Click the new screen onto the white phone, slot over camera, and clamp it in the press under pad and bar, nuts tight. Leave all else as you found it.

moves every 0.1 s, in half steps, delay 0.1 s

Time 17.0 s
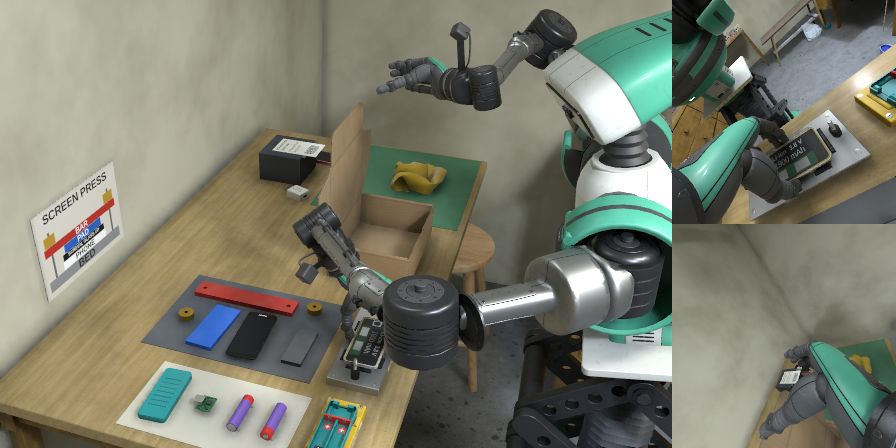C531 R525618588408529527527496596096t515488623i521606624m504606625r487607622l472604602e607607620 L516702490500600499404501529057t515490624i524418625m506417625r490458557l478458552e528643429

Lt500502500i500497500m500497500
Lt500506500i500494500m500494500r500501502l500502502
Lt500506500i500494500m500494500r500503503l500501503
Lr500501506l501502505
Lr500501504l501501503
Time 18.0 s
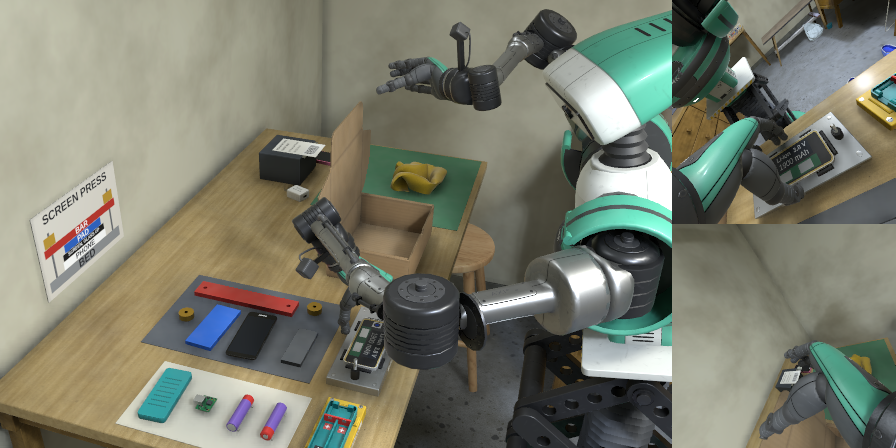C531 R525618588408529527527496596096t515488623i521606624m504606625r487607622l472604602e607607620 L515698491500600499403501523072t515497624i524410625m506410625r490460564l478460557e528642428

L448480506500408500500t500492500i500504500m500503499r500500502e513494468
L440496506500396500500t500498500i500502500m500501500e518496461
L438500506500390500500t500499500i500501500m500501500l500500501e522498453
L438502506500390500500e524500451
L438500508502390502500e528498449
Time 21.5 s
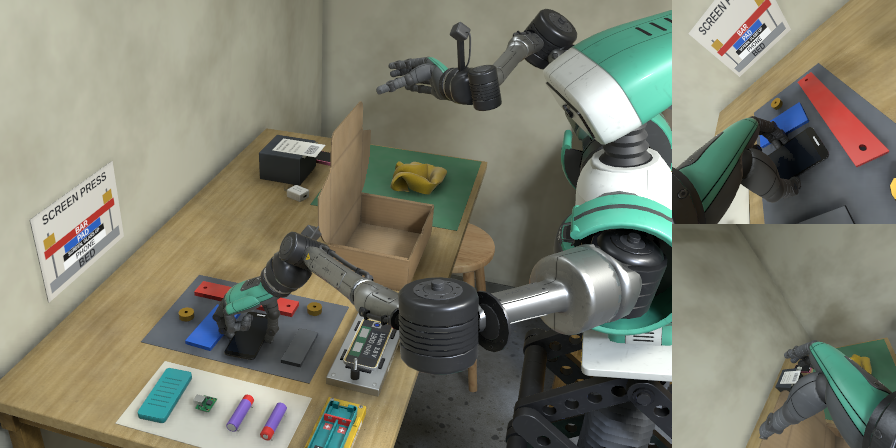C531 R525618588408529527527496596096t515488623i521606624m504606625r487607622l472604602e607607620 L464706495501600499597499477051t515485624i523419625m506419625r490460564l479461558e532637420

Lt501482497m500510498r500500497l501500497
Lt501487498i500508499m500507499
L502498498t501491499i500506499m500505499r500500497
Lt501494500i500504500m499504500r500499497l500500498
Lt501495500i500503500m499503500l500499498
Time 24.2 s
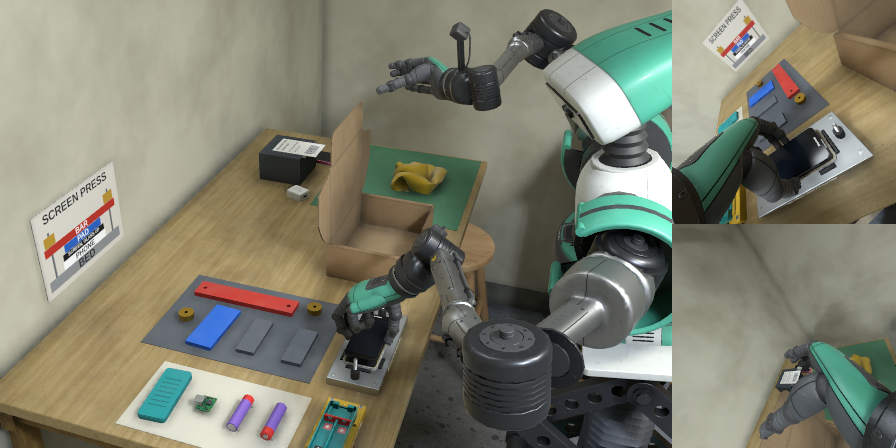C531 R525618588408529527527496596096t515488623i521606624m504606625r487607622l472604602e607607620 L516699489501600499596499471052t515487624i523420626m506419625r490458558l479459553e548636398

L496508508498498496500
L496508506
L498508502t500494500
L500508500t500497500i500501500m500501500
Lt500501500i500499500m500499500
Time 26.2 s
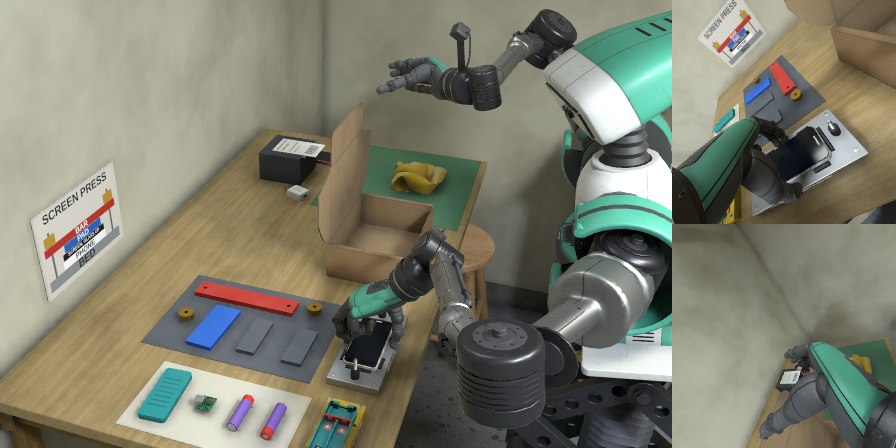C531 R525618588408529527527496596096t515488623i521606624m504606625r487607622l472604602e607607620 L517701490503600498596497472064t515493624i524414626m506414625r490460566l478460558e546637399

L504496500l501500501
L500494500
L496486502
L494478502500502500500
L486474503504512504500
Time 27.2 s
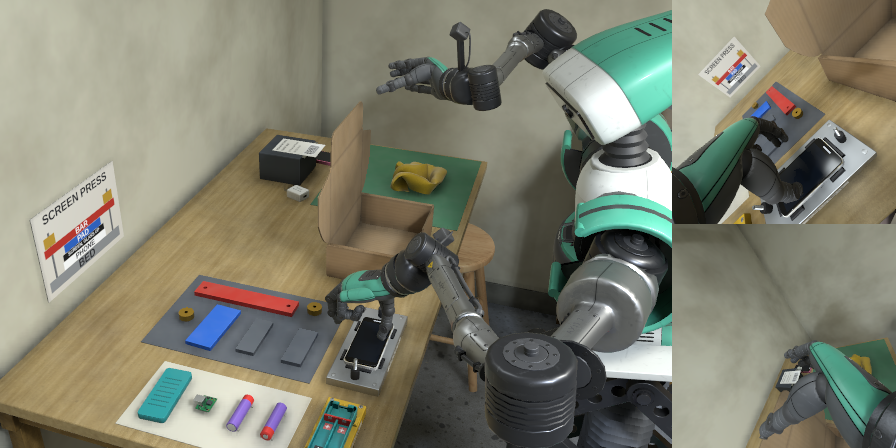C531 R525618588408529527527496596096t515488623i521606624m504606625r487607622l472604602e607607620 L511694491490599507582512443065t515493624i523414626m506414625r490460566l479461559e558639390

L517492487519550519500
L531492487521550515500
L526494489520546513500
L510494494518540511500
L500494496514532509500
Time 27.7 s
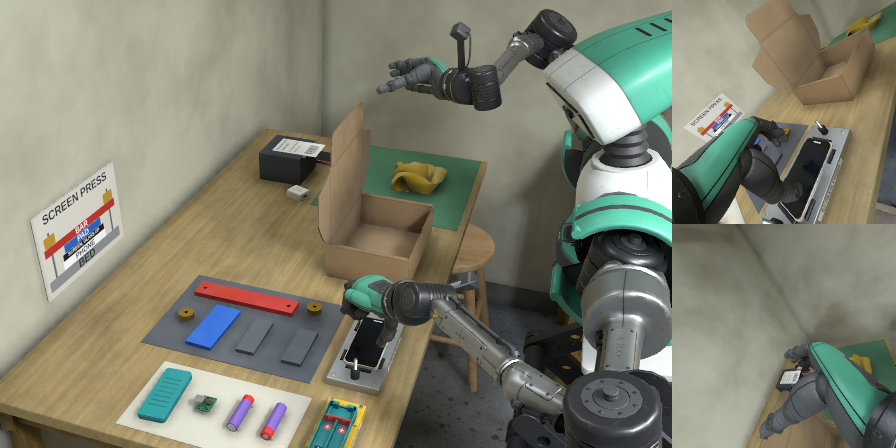C531 R525618588408529527527496596096t515488623i521606624m504606625r487607622l472604602e607607620 L516692489484595528550532420065t515493624i523414626m506414625r490460566l479461559e574641383

L496496498510522506500
L498498500508512504500
L502498500504506502500
hold
hold
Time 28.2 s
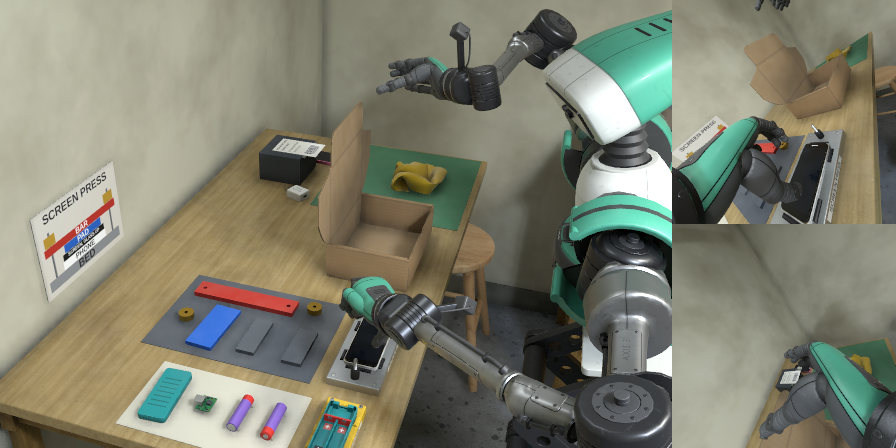C531 R525618588408529527527496596096t515488623i521606624m504606625r487607622l472604602e607607620 L516691489485591539533542415065t515493624i523414626m506414625r490460566l479461559e576642382

hold
Lt503498501i500497499m500499500
Lt526485500i501486498m500491501r500500502l500501501
Lt549460489i502462488m500469499r499494531l500501513
Lt553437471i503453478m499447488r494455554l493483538
Lt527426456i502460476m498446477r492410539l483443540
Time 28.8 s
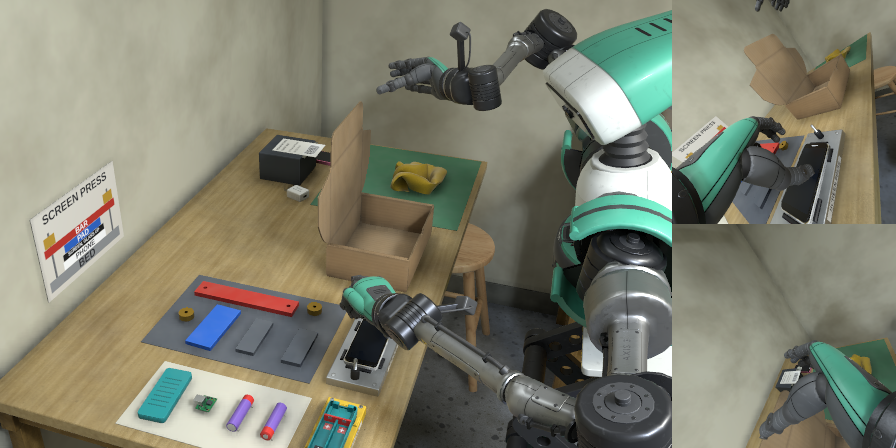C531 R525618588408529527527496596096t515488623i521606624m504606625r487607622l472604602e607607620 L516691489485591539533542415063t563460616i525380616m506384625r489455597l479461575e576642382

Lt492435457i501480485m498469483r494405505l479421516
Lt481461473i500491491l485435493
L500500500t487485490i499499499m500495496l493467483
Lt498505505i494518515m499514510r500498498l501491491
Lt496520513i491552529m499562517r502539517l503515509
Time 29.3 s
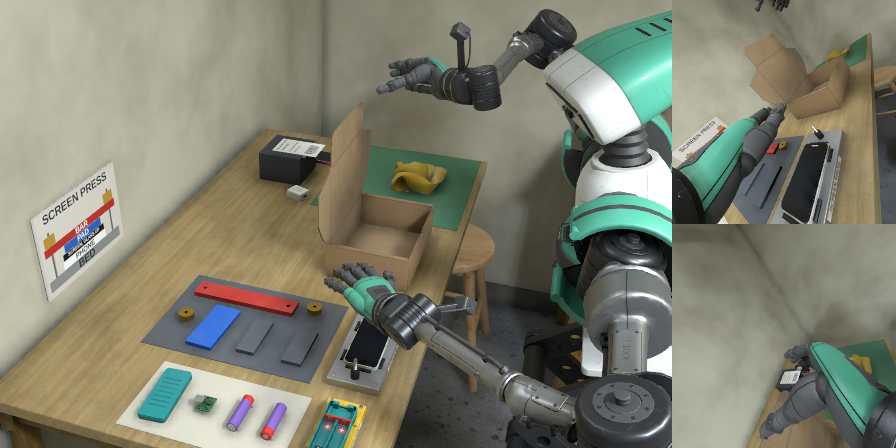C531 R525618588408529527527496596096t515488623i521606624m504606625r487607622l472604602e607607620 L516691489485591539533542415027t559399576i525362603m504352608r483361603l458381590e576642382

Lt485534514i491582524m501599490r505585503l511556511
Lt472544504i497573510m503586457r507592468l517578483
Lt470538494i500543499m504545451r505559449l515561459
Lt479527493r503519459l511527462
Lt490512496i500505499m500501492
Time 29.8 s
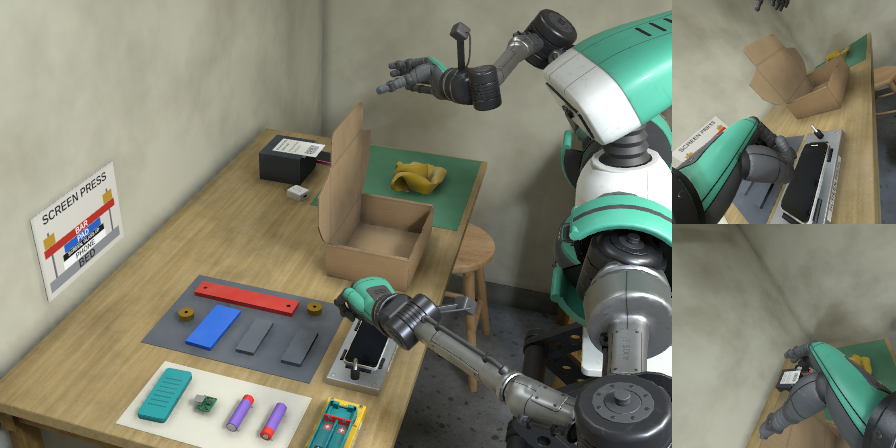C531 R525618588408529527527496596096t515488623i521606624m504606625r487607622l472604602e607607620 L516691489485591539533542415000t527450583i517446626m506456577r490459572l477461566e576642382

Lt497504498r500501495l501500494
L500508502t497503498i500504499m500500499
L500526504t498502499r500500499l500499497
L500538504i500503499
L500538502t499501500
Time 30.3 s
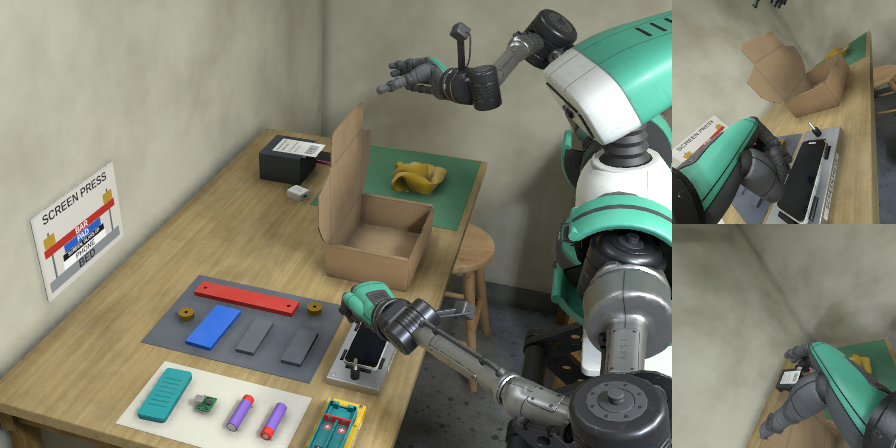C531 R525618588408529527527496596096t515488623i521606624m504606625r487607622l472604602e607607620 L516695489485591539533542415000t522455581i517451625m506456574r490460567l478461560e575642382

L500532500
L500528500
L500524500
L500524498
L500528500
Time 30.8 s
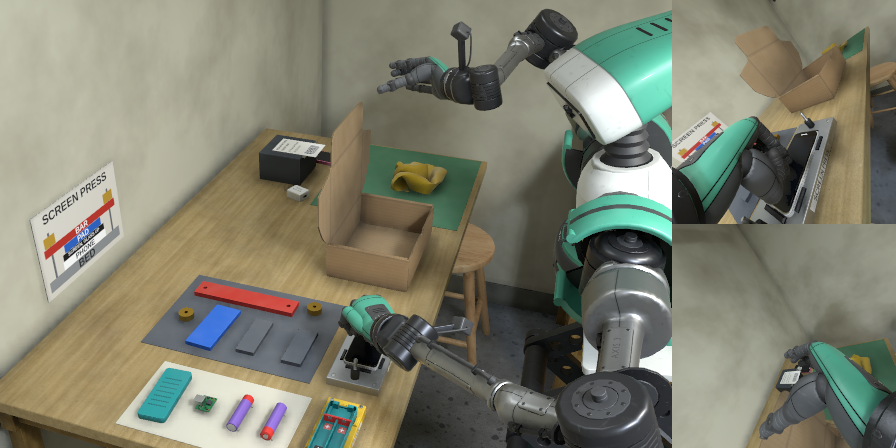C531 R526618588408529527527496596096t515488623i521606624m504606625r487607622l472604602e607607620 L515701490484590539533543416000t521456581i517452625m506456574r490460566l478461560e572642383

L500528500
hold
hold
L498522502
L500510502
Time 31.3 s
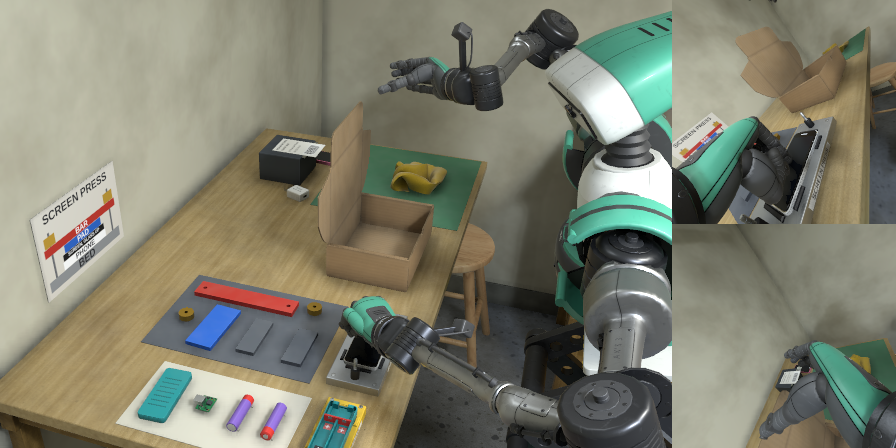C531 R526618588408529527527496596096t515488623i521606624m504606625r487607622l472604602e607607619 L516701489483590540533543416000t521456581i517451625m506456574r490460566l478461560e572642383

L500492500
L500468500498500498500i500502499
L500450500
L502450500i500499500
L502466500i500499500
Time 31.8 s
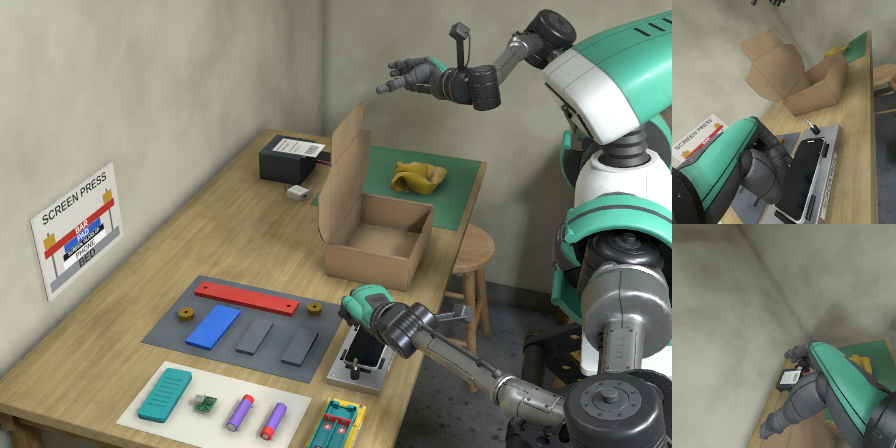C531 R525618588408529527527496596096t515488623i521606624m504606625r487607622l472604602e607607620 L515693490485591539533542415000t521456581i517453624m506456574r490460566l478461560e575641383

L500484500i500501500
hold
hold
Li500499500
Lt500500501i500496501
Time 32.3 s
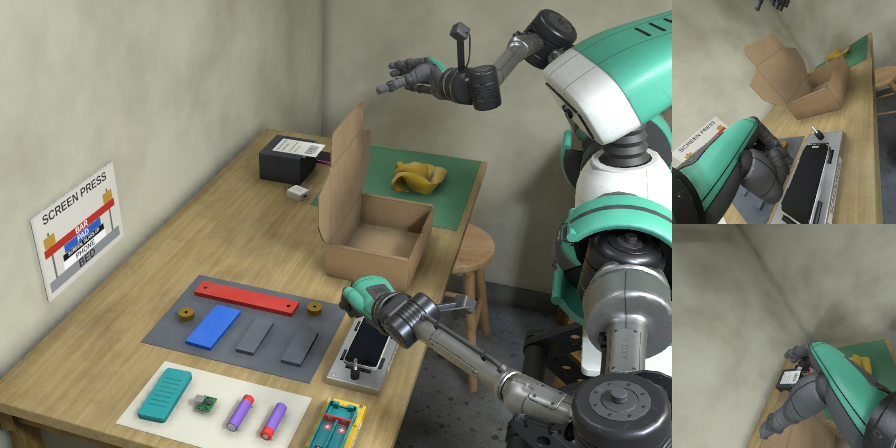C531 R525618588408529527527496596096t515488623i521606624m504606625r487607622l472604602e607607620 L515691489485591539533542415000t521456581i517454624m506456574r490460566l478461560e575641382

Lt500500512i498483504m500500509
Lt497514535i499464505m499489532
Lt495541542i503450501m499460547l501500500
Lt495552530i506459498m500446541
Lt497544511i504476497m501450521
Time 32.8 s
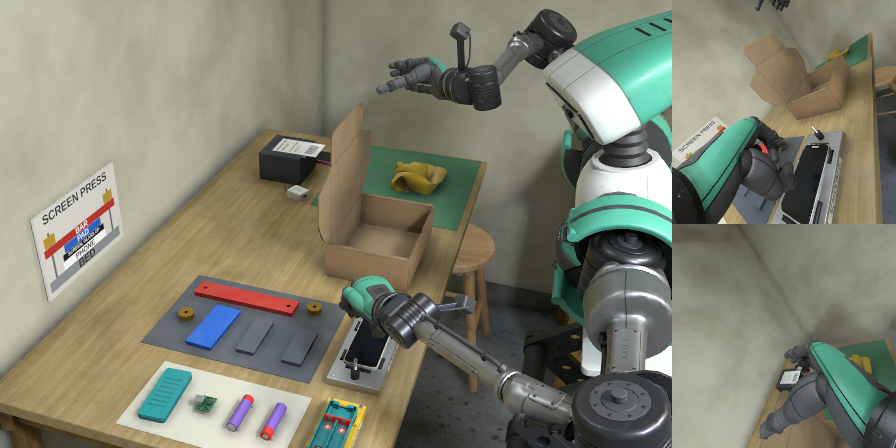C531 R525618588408529527527496596096t515488623i521606624m504606625r487607622l472604602e607607620 L515691489485591539533542415037t517478620i518416629m505436615r490460566l478461560e575641382

Li504484496m501470504
Lt499509498i503490497m501486499
hold
hold
hold
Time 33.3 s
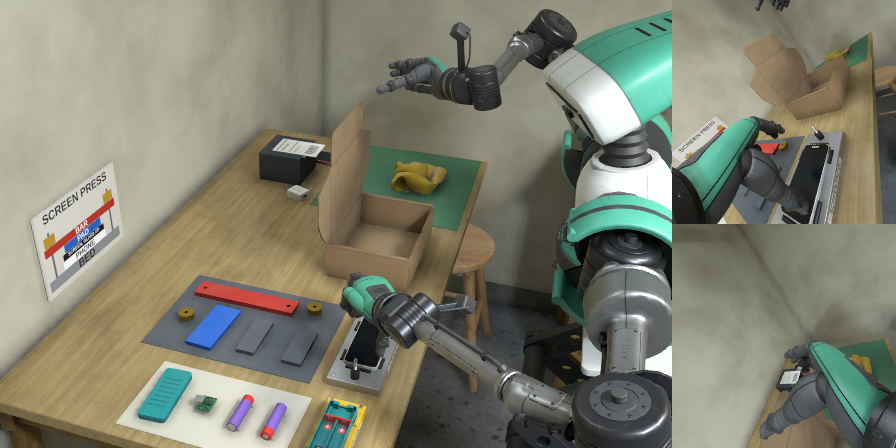C531 R525618588408529527527496596096t515488623i521606624m504606625r487607622l472604602e607607620 L515691489485591539533542415096t515512623i524395624m506394625r490460566l479461560e575641382

L488500504498496498500t500492501i500507501m500503500
L472500507496490498500t500486502i500512501m500509500
L447502512492482496500t500484501i500515501m500512500
L425504519488474492500t500487500i500512500m500512500
L409504522486468489500t500489500i500512500m500512500e416486541
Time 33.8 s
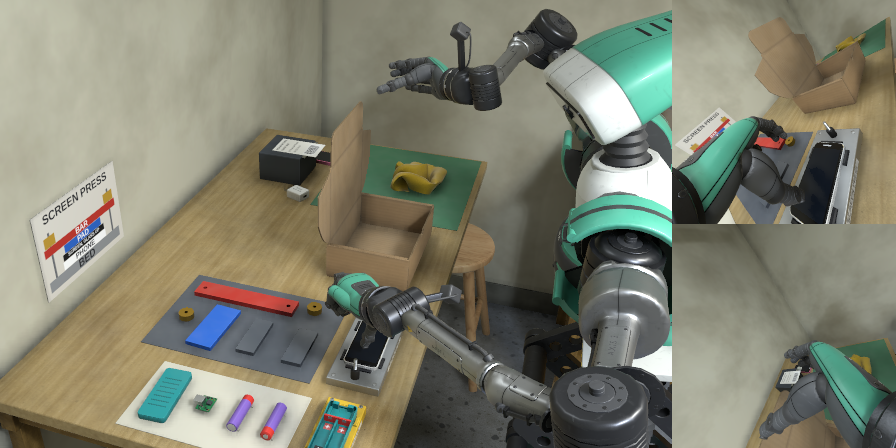C531 R525618588408529527527496596096t515488623i521606624m504606625r487607622l472604602e607607620 L507692491484593533543537417077t515498625i524408625m506403625r490460566l479461560e570641384

L399504524486464491500t500494500i500505500m500512500e414480551
L395502524484462493500t500496500i500505500m500505500e414478561
L395506524484462491500t500498500i500502500m500505500
L395504524486462489500t500496500m500501500r500500499
L395506524489464486500t501489499i500504499m500504499r500500497l500499498
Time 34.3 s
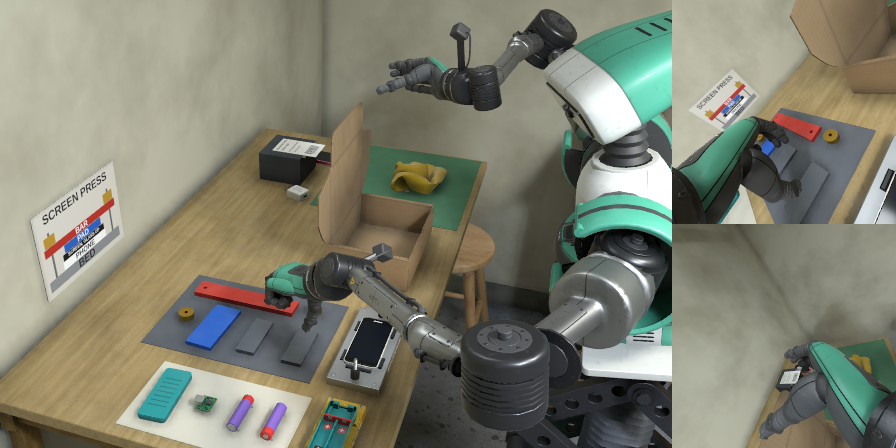C531 R525618588408529527527496596096t515488623i521606624m504606625r487607622l472604602e607607619 L477694497486598514573519434057t515489624i524418625m506416625r490460566l479461560e543636403

L393506522489464486500t500499500i500501500m500501500r500500499l501500500e432488589
L395506522489464486500t500503500i500499500m500501500r500500501e438486598
L401504522491464486500l500500501e448492598
L413506519492468488500t500503500i500499500r500500501e458498594
L437506514494478492500
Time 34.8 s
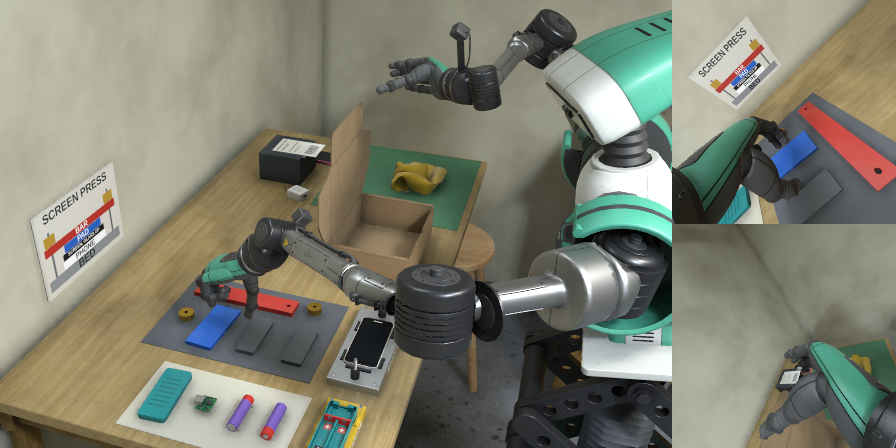C531 R525618588408529527527496596096t515488623i521606624m504606625r487607622l472604602e607607619 L453696502497600503590504457056t515488624i524418625m506417625r490460566l479461560e530634423

L462502508496486496500
L482500501
hold
hold
hold
hold
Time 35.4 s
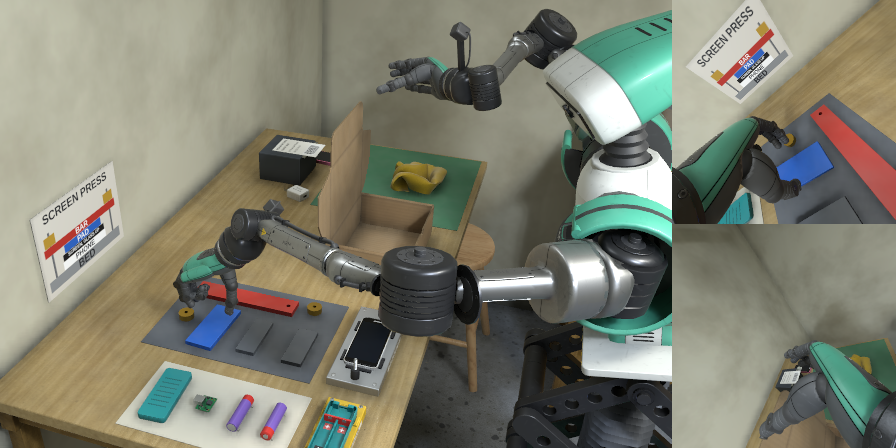C531 R525618588408529527527496596096t515488623i521606624m504606625r487607622l472604602e607607620 L446696503500600500594500465056t515489624i524418625m506417625r490460566l478461560e526634434

L500514498498500500500
L500530494
L500536492498498500500
L500532492
L500526496
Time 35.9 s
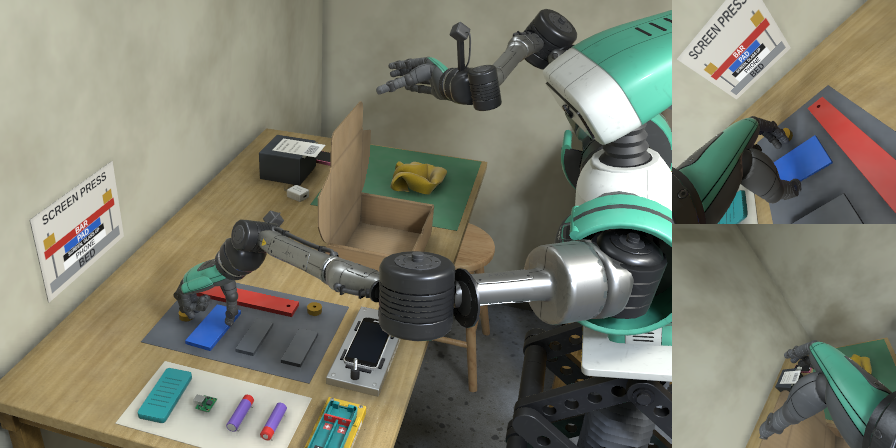C531 R525618588408529527527496596096t515488623i521606624m504606625r487607622l472604602e607607620 L446702502500600499594500466056t515489624i524418625m506417625r490460566l478461560e526637434

L502522498t500497500i500503500m500503500
L500514500t500491500i500508500m500508500
L500508500t500496500i500504500m500506500
L500504500t500489499i500504500m500503499r500500499l501500499
Lt502476495i499509498m500507497r500500497l501500497
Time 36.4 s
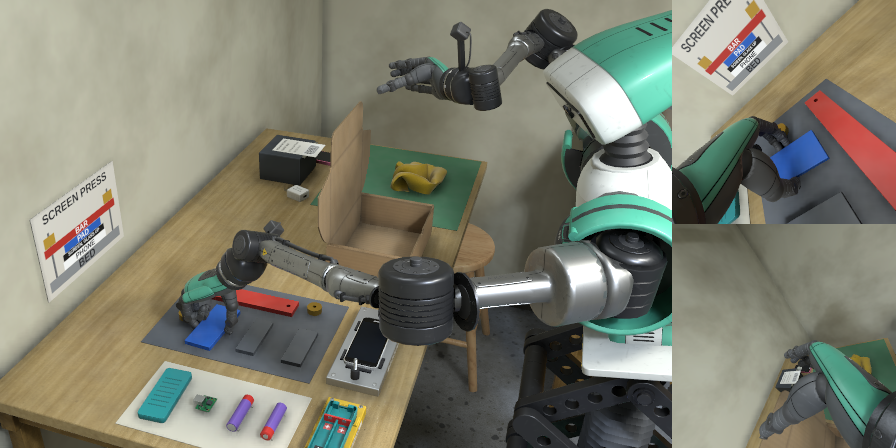C531 R525618588408529527527496596096t515488623i521606624m504606625r487607622l472604602e607607620 L446706502500600499594500466048t515486624i524423625m506423625r490460566l478461560e526639434

Lt503461489i498517496m500515495
Lt504461488i498518496m500516495r500500497
L498502500t504460486i498521495m499519494r500500497l501500498
L498492500t504460486i498522495m499520494l501500498
L502478500r500500497l500500498
L516454499500500500500r500500497l500500498e505474484
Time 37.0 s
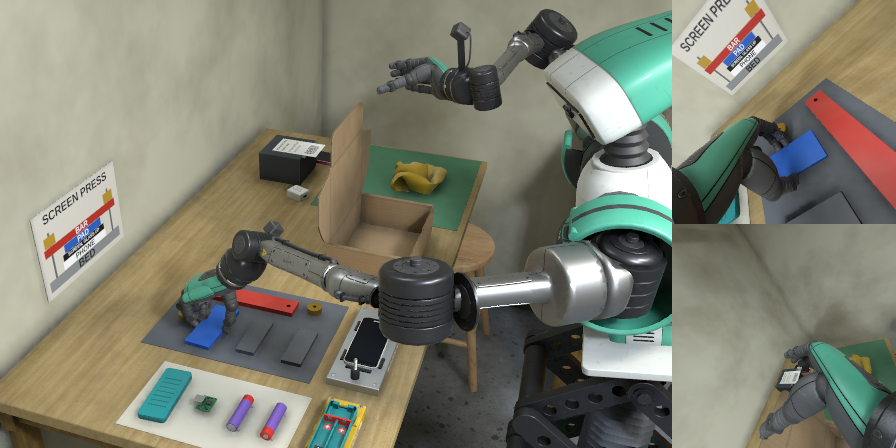C531 R525619588408529527527496596096t515488623i521606624m504606625r487607622l472604602e607607620 L446705502500600499594499466042t515481624i523425625m506424624r490460561l479461555e526638434

L536442493e511468466
L566458489t504461487i498521495m499518495r500499497l500499498e520472447
L589484483500498500500t504463488i499520496l500499498e524482439
L599496482t503464488i499519495m500517495e528488437
L601500482500498500500t503465489i499518496m500516495r499499499l500499499e530494441
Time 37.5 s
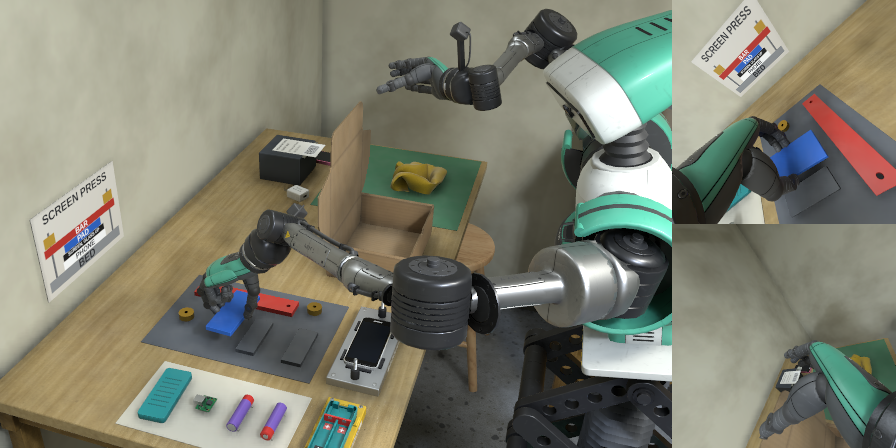C531 R525618588408529527527496596096t515488623i521606624m504606625r487607622l472604602e607607620 L461696499499600499594500467042t515482624i524425625m506425625r490459557l479460552e532632420

L603502482t503467490m500515495l500499499
L603500482498498498500t503468491i498517497m499515496r499499499
L603500482i498516497m499514496r500499499l500499499
L601500484500498498500t503469492r500498499
L601502484500496498500t503470492e530498461
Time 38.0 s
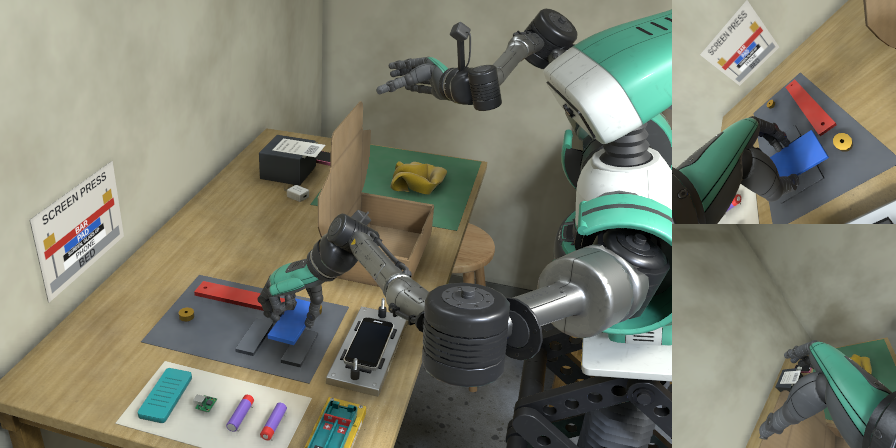C531 R525618588408529527527496596096t515488623i521606624m504606625r487607622l472604602e607607620 L488696495499600499595501469042t515482624i524425626m506424625r490458556l478458551e540633407

L601502482t503471492i499516496m500514496
L595500484m500513496
L583500485500498498500t503469492m500514496
L558500490t503467490i498517496m500515495
L536500493t503466490i498518496m499516495
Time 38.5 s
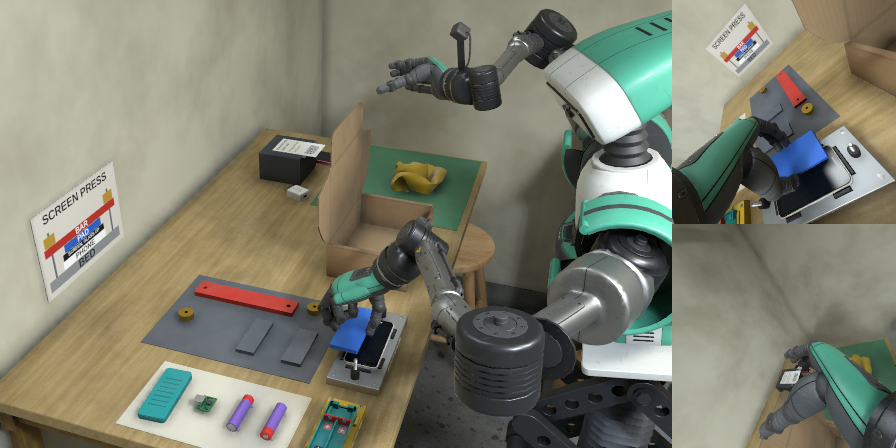C531 R525618588408529527527496596096t515488623i521606624m504606625r487607622l472604602e607607620 L512696491499600500596501471043t515482624i524425625m506425625r490457556l478458551e547634399

L518502497
L506502498498500500500
L500500500
hold
L500500500
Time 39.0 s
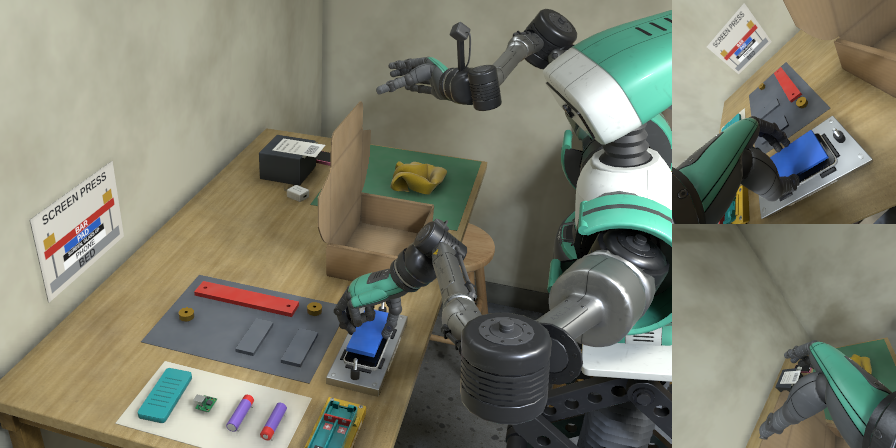C531 R525618588408529527527496596096t515488623i521606624m504606625r487607622l472604602e607607620 L516696490499600499596500471042t515482624i524425625m506425625r490457556l478458551e547634399

L502504500502500498500
L502510498506500498500
L502512498
L502512500t502474494i499514498m500512497
L500508500t501491499i500505499m500504499
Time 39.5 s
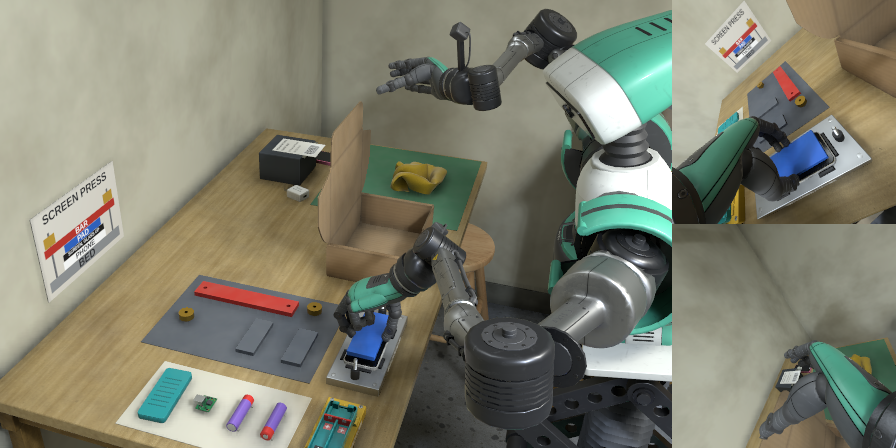C531 R525618588408529527527496596096t515488623i521606624m504606625r487607622l472604602e607607620 L516698490500600501596500471042t515482624i524425625m506425625r490457556l478458551e548635398

L500506500t500501500i500499500m500499500
L500502500t500501500
Lt500501500i500498500m500498500
Lt500501500i500498500m500498500
Lt500505500i500494500m500495500r500501501l500501501
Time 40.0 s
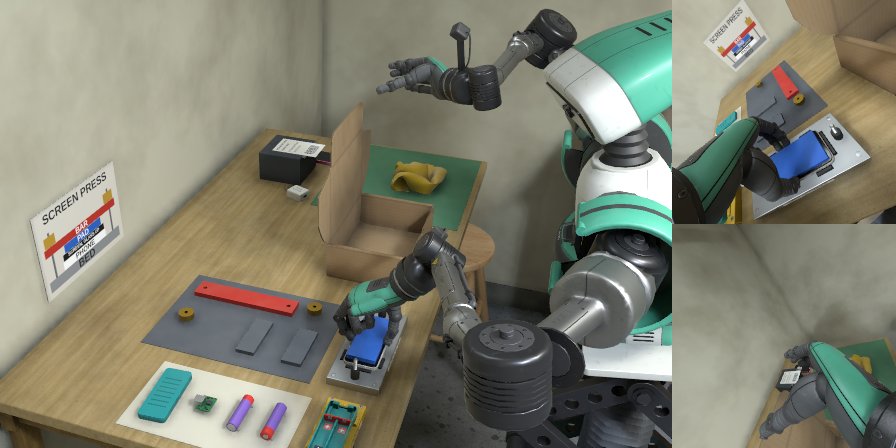C531 R525618588408529527527496596096t515488623i521606624m504606625r487607622l472604602e607607620 L516700490500600501596500471049t515486625i524422626m506422625r490457556l478458551e548636398

Lt500507500i500493500m500493500r500501502
Lt500504500i500495500m500495500r500502506l501502505
L500498500i500499500m500498500r500501504l501501503
L496488502t500499500r500501507l501502506
L490474506500502500500m500501500r500501505
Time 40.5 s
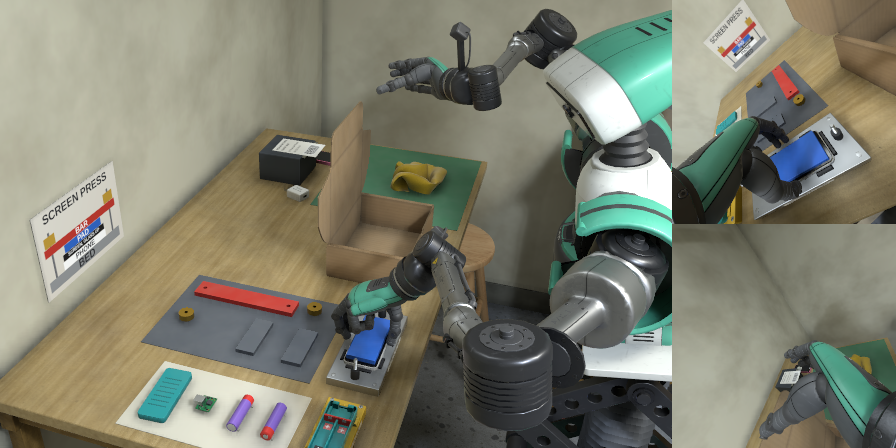C531 R525618588408529527527496596096t515488623i521606624m504606625r487607622l472604602e607607620 L516699490500600501596500471060t515491625i524416626m506416625r490459561l478460555e548636398

L484458511500514500500l500501504
L475450517500528500500t500497500i500503500m500503500r500501502e504478500
L453466532500548500500t500495500i500504500m500505500r500500501
L428492547498568500500t501500500i499500500m500501500
L416508553498576500500t501490499i499504499m500505499r500500499
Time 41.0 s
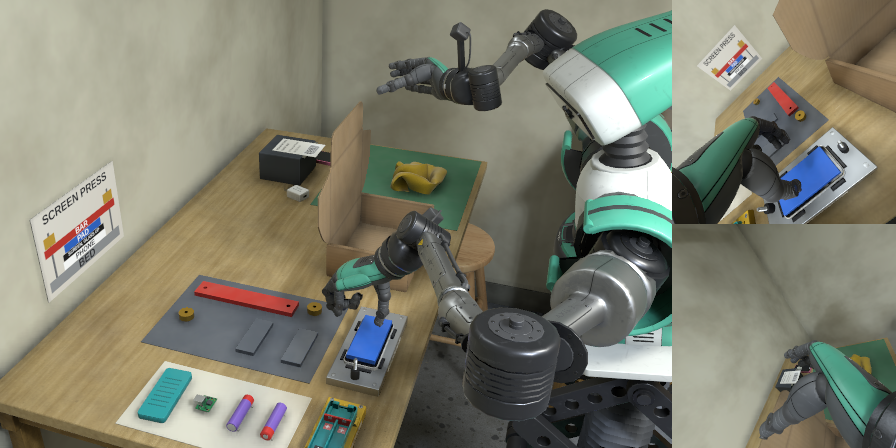C531 R525618588408529527527496596096t515488623i521606624m504606625r487607622l472604602e607607620 L510690494501600501588500452055t515488625i524419626m506419625r490460566l478461559e547632399

L414512555500576500500t500499500i500502500m500501500r500500501
L416512553502574500500t500493499i500504499m500504499r500500499l501500500
L418510551502572502500t499502500i501500500m500499500r500500501
L420510551502570502500
L422512551502570500500
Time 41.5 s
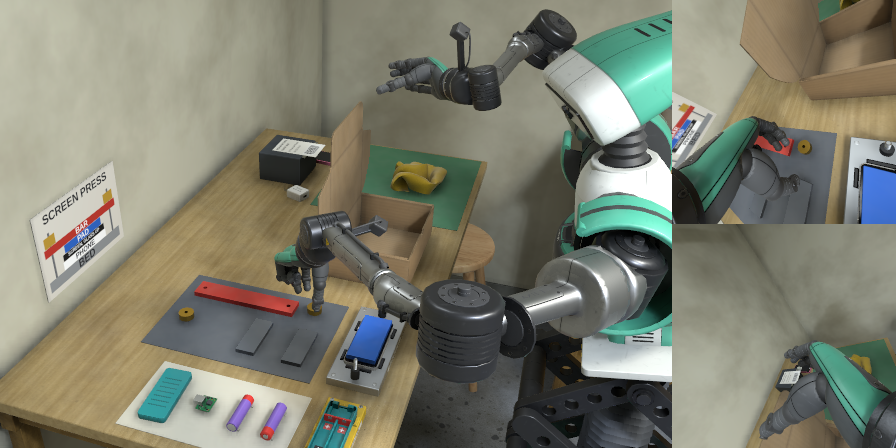C531 R525618588408529527527496596096t515488623i521606624m504606625r487607622l472604602e607607620 L487693508501600499537498407045t515482624i524423625m506423625r490460566l479461559e535633414

L430512549502566500500e455534616
L438510542502558502500t500501500e467526619
L447506534502548502500e477520623
L461508524500536502500
L473504515500522502500
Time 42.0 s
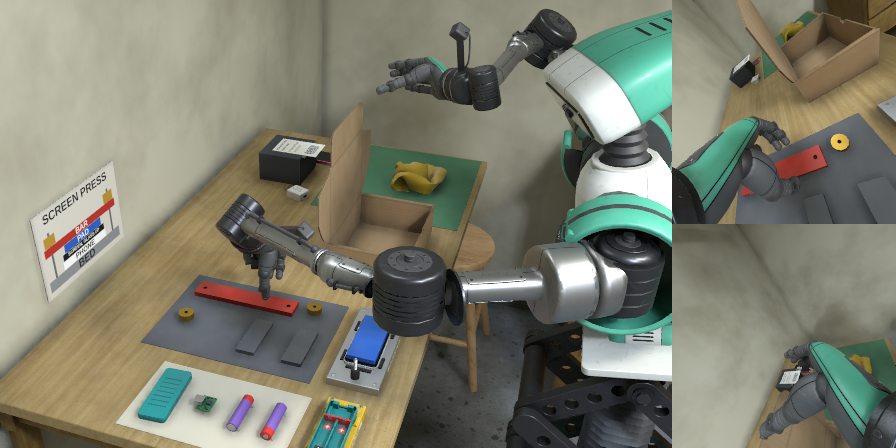C531 R525619588408529527527496596096t515488623i521606624m504606625r487607622l472604602e607607620 L468696521502600500478500402049t515485624i524422625m506421625r490460566l479461559e524642451

L486502505500510502500
hold
L498498498500500502500
hold
hold
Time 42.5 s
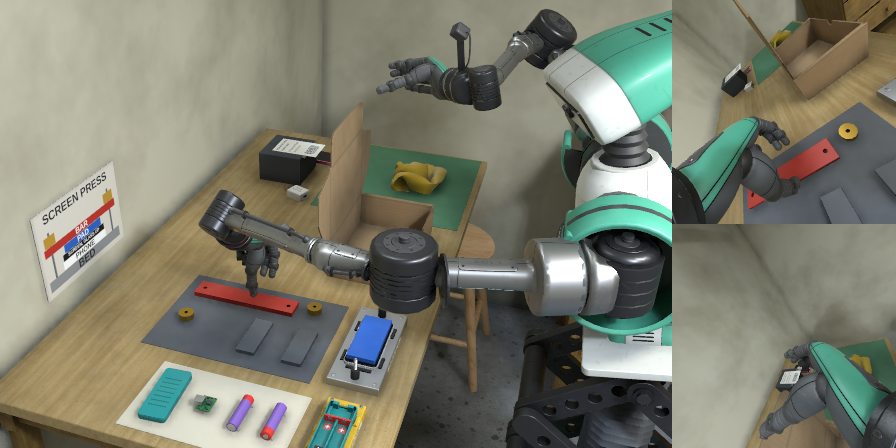C531 R525618588408529527527496596096t515488623i521606624m504606625r487607622l472604602e607607619 L466696522501600499471500404049t515485624i524422625m506421625r490460566l479461559e524642456

B506500500
B513500500
B519500500
B518500500
B511500500
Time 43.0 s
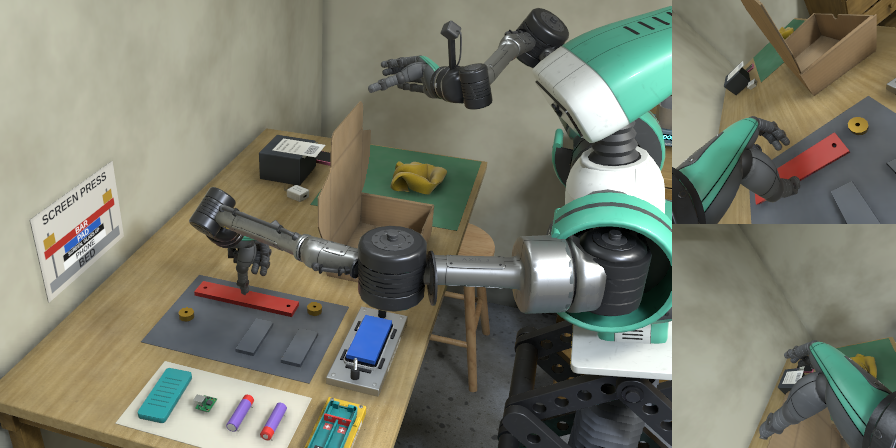C531 R520618590408529527527496596096t515488623i521606624m504606625r487607622l472604602e603607621 L460696524501600499471500404049t515485624i524422625m506421625r490460566l479461559e520642457

hold
hold
hold
hold
hold
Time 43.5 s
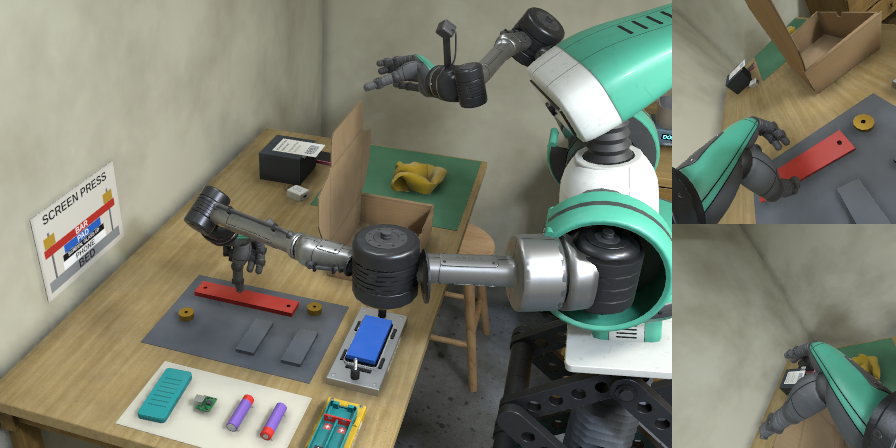C531 R519618590408529527527496596096t515488623i521606624m504606625r487607622l472604602e600607622 L459696524501600499471500404049t515485624i524422625m506421625r490460566l479461559e517642458

hold
hold
hold
hold
L500502500
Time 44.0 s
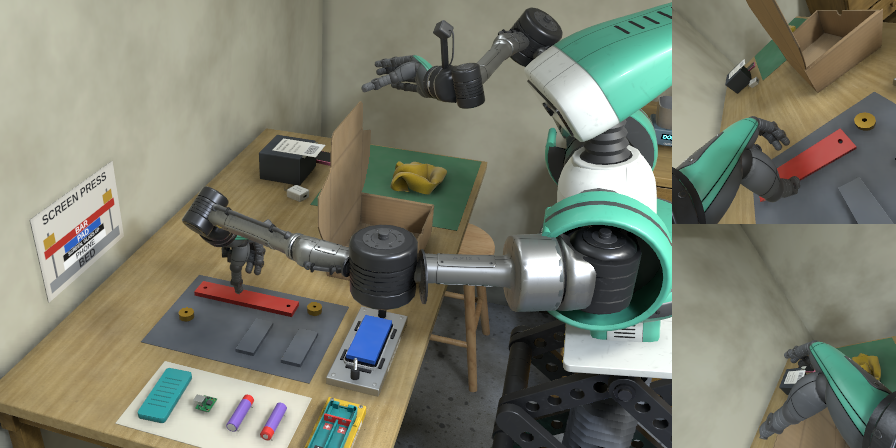C531 R518618590408529527527496596096t515488623i521606624m504606625r487607622l472604602e600607622 L459696524501600499471500404049t515485624i524422625m506421625r490460566l479461559e517642458

L498514500
L496528500
L496534500500500502500
L498532498
L498526498
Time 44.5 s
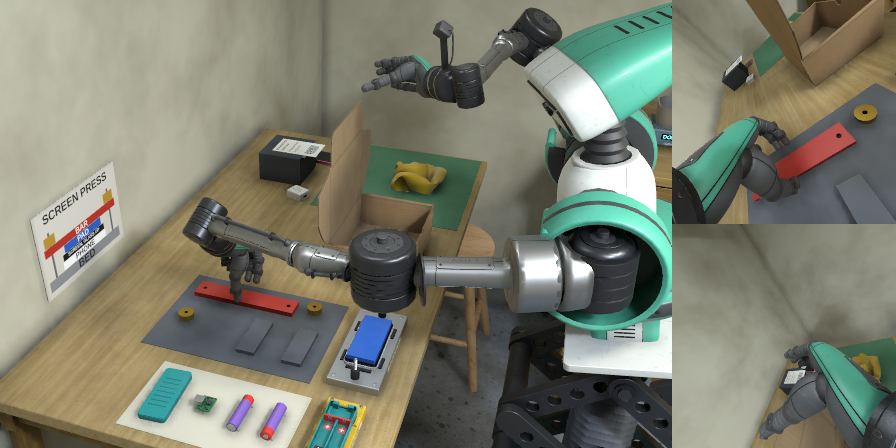C531 R518618590408529527527496596096t515488623i521606624m504606625r487607622l472604602e600607622 L458703524500600499471499404049t515485624i524422625m506421625r490460566l479461559e517646460

L500520498t500497500i500503500m500502500
L500514500t500491500i500508500m500508500
L500506500t500488500i500512500m500511500
Lt500489500i500510500m500511500
Lt501495499i499501500m500500499r500500499
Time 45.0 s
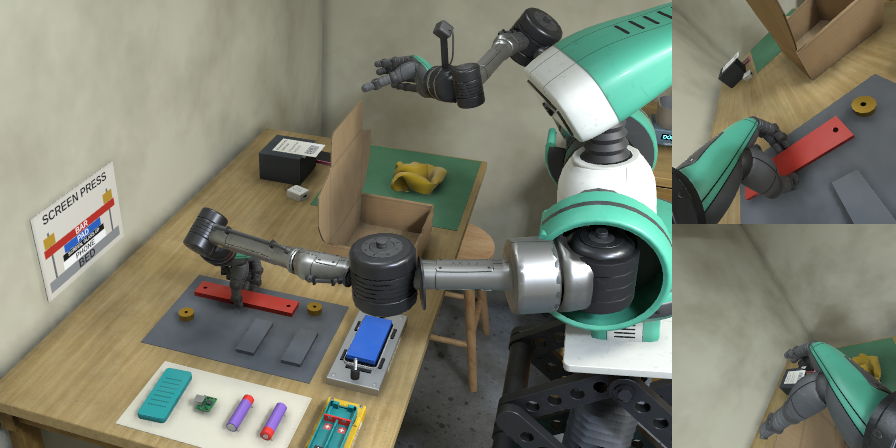C531 R518618590408529527527496596096t515488623i521606624m504606625r487607622l472604602e600607622 L458706524500600499471499404035t515479625i524430626m506429625r490460566l479461559e518647461

Lt502485496i498504498m500503498r500500497l500499498
Lt503474492i498509497m500508496
Lt503474492i499511497m500510497r500500497l501500497
L502490502t502474492i499515497m500513496r500500497l501500498
L502474502r500500497l501500498
L502444498r500500497l500500498
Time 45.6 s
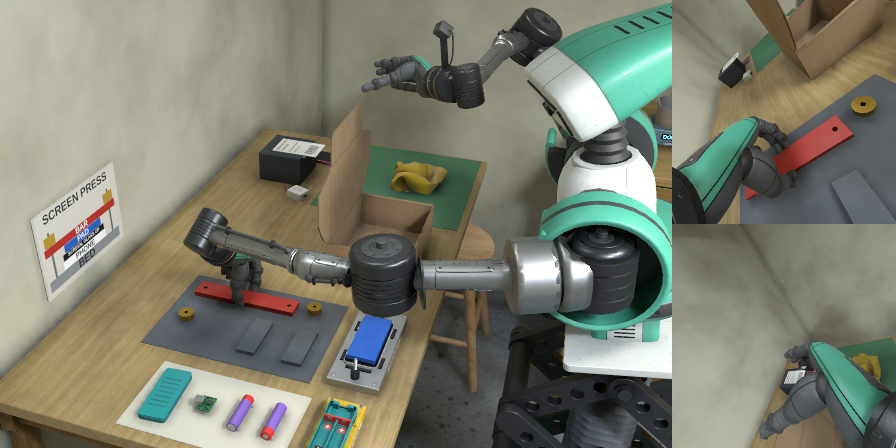C531 R518619590408529527527496596096t515488623i521606624m504606625r487607622l472604602e600607622 L458705524500600499471499404033t515476624i524429625m507429624r490460562l479461556e517646460

L506424494500494500500m499513496r500500497l500500498
L521436485500480502500e499462420
L535462475500464500500t503473492r500499497l500499498e508466388
L543478468500458500500e516472387
L551482464500452500500e528472389
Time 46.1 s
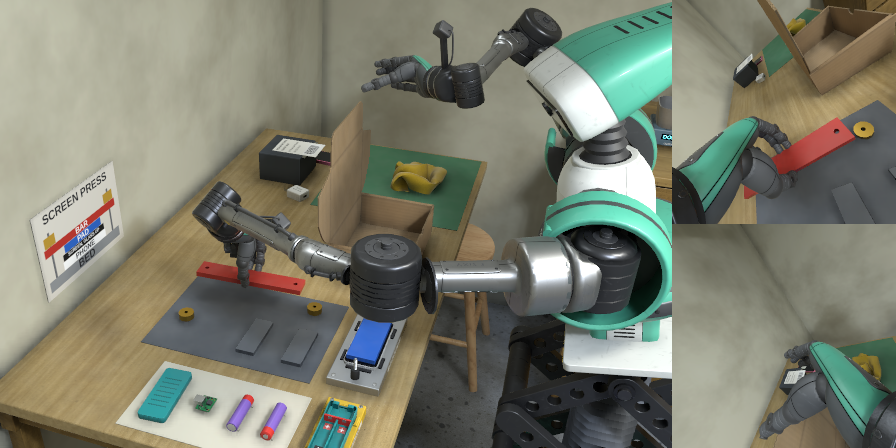C531 R518618590408529527527496596096t515488623i521606624m504606625r487607622l472604602e600607622 L463692521499600499489499401032t515477624i524430625m506429625r490460558l479460553e519638439

L566492459500440500500r500499499l500499498e541466386
L576496453500430498500e552460388
L582500451502426498500
L582498451502426498500i498514496r499499499
L584500451500426498500
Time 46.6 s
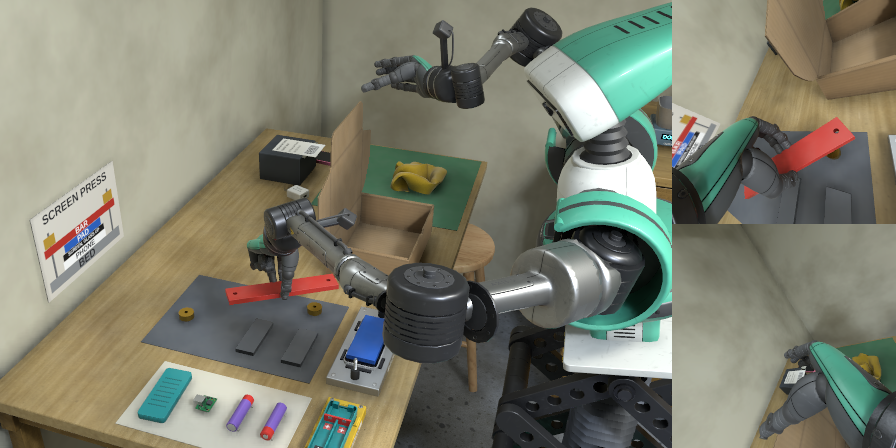C531 R518618590408529527527496596096t515488623i521606624m504606625r487607622l472604602e600607622 L481690508499600499547499412032t515476624i524430625m506429625r490459557l478459551e531629412

L582498451500424498500
L578498453500424498500
L572500453500428498500
L556500462498444500500e510496488
L535504475496464500500
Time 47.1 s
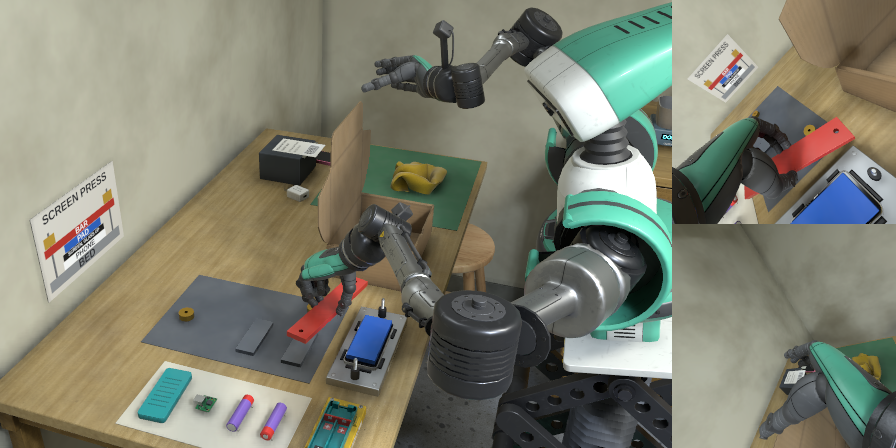C531 R518618590408529527527496596096t515488623i521606624m504606625r487607622l472604602e600607622 L501690496500600501592500460032t515477624i524430625m506429625r490458556l478459551e540630402

L516504489496482498500
L506502496
hold
hold
hold
